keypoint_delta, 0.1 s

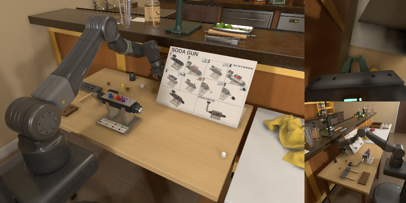R 57 611 1146, 33 94 -9, -28 0 -96, 22. Base. Camera 1416, -1 54 84, 100 2 0

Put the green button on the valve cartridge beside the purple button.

R501503500499499500499499500 B500500500
